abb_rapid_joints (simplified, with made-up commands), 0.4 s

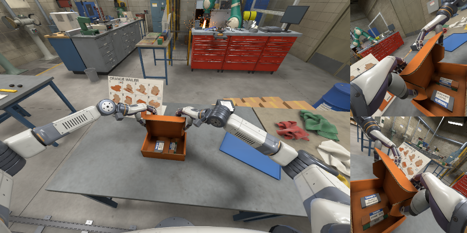R joints 44 42 -53 111 52 -45 28, 557 -54 990, 12 40 -91, 80 50 33, 66, tips 14 7 124, 21 87 125, 4 87 125, -12 88 122, -27 88 109. L joints 66 51 -76 94 111 -35 -25, 583 115 990, 0 -43 -90, -61 72 -34, 66, tips 15 -7 125, 22 -87 125, 5 -88 125, -12 -88 122, -27 -86 110. Torso joints 745. Base. Head -2 45. Camera 132 -3 1459, 71 -3 -70, -4 -100 0
T_ROB_R: MoveAbsJ [44.4,42.2,-53.1,111.0,51.6,-45.3,28.3], v10, fine, tool0;
T_ROB_R: g_MoveTo 65.7;
T_ROB_R: Set_thumb [14.4,6.5,124.5];
T_ROB_R: Set_index [21.0,87.0,125.0];
T_ROB_R: Set_middle [4.3,87.4,125.0];
T_ROB_R: Set_ring [-12.2,88.1,121.6];
T_ROB_R: Set_little [-27.1,88.2,109.5];
T_ROB_L: MoveAbsJ [65.7,51.2,-75.9,94.1,110.6,-34.8,-25.2], v10, fine, tool0;
T_ROB_L: g_MoveTo 65.7;
T_ROB_L: Set_thumb [14.6,-6.8,124.6];
T_ROB_L: Set_index [21.5,-87.4,125.4];
T_ROB_L: Set_middle [4.6,-87.8,125.4];
T_ROB_L: Set_ring [-12.4,-87.6,121.9];
T_ROB_L: Set_little [-26.5,-86.0,110.0];
Set_torso [744.8];
Set_base [0.0,0.0,0.0];
Set_head [-2.5,44.8];

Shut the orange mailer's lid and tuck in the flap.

T_ROB_R: MoveAbsJ [39.9,43.4,-52.6,115.7,42.7,-42.3,29.8], v50, fine, tool0;
T_ROB_R: g_MoveTo 62.8;
T_ROB_R: Set_thumb [17.6,9.2,124.8];
T_ROB_R: Set_index [21.0,87.1,125.0];
T_ROB_R: Set_middle [4.4,87.6,125.0];
T_ROB_R: Set_little [-27.3,89.5,109.0];
T_ROB_L: MoveAbsJ [61.8,54.4,-74.7,99.3,109.2,-29.1,-29.2], v60, fine, tool0;
T_ROB_L: g_MoveTo 64.4;
T_ROB_L: Set_thumb [18.0,-8.8,124.9];
T_ROB_L: Set_index [21.5,-87.5,125.3];
T_ROB_L: Set_middle [4.6,-87.9,125.4];
T_ROB_L: Set_ring [-12.7,-87.6,122.1];
T_ROB_L: Set_little [-27.9,-89.5,109.2];
Set_base [0.0,-0.1,0.0];
